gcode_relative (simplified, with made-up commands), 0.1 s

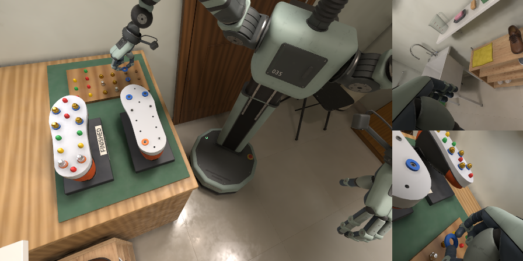R 275 -566 179, 0 0 -100, 85 -53 0, 8, tips 14 24 91, 15 52 92, 6 37 55, -8 35 48. L 545 135 379, 0 0 -100, -100 0 0, 81, tips 13 10 103, 18 -89 104, 3 -89 105, -11 -90 102. Base. Camera 750 -158 737, -53 -8 -84, -38 91 15

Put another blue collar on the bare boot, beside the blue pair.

T1 G91 G1 X16.3 Y14.4 Z7.4 A-0.1 B0.0 C1.1 S0.0
